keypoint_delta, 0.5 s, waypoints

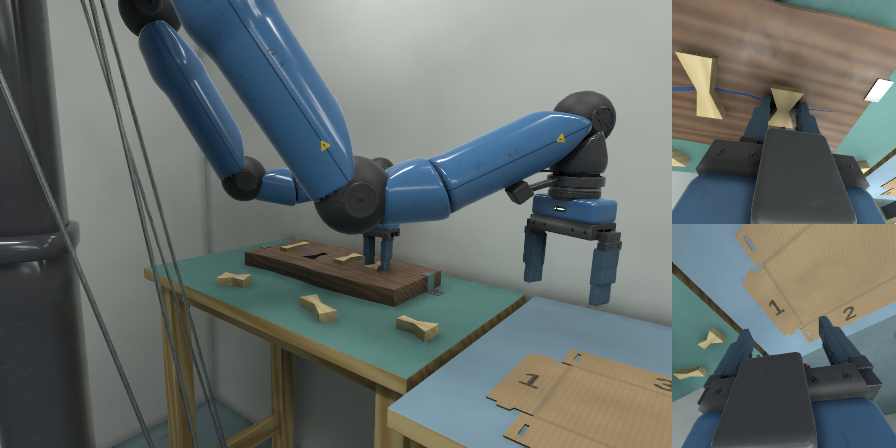R 323 193 595, 0 100 0, 43 0 -90, 94. L 106 298 1058, 0 100 0, 75 0 -66, 39. Base. Camera 352, 0 18 98, 100 -1 0

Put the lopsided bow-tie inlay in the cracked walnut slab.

R500500500 L508471446508501512493501490 B500500500
